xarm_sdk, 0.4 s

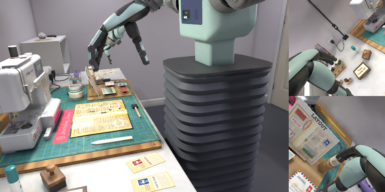R 412 -507 156, 1 -1 -100, 100 1 1, 75, tips 13 -5 104, 18 83 105, 4 83 105. L 401 390 330, 0 0 -100, -100 0 0, 81, tips 13 10 103, 18 -89 104, 3 -89 105. Base. Camera 446 818 416, -19 -92 -35, -97 22 -4
right.set_servo_cartesian([412.0, -506.6, 155.6, 179.6, 0.4, 90.8])
right.set_gripper_position(795)
right.move_thumb(12.6, -5.0, 104.5)
right.move_index(18.2, 83.0, 105.0)
right.move_middle(3.9, 82.9, 105.4)
left.set_servo_cartesian([400.8, 390.1, 330.0, 179.9, 0.0, -90.0])
left.set_gripper_position(850)
left.move_thumb(12.7, 10.3, 103.3)
left.move_index(17.8, -89.0, 104.3)
left.move_middle(3.4, -89.5, 105.3)
base.move(0.0, 0.0, 0.0)

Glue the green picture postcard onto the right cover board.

right.set_servo_cartesian([397.9, -430.0, 111.3, 179.9, -0.1, 91.8])
right.set_gripper_position(803)
right.move_index(18.2, 83.2, 104.9)
right.move_middle(3.9, 83.1, 105.4)
left.set_servo_cartesian([401.9, 390.6, 329.4, 179.8, -0.1, -90.0])
base.move(0.2, 0.2, 0.0)
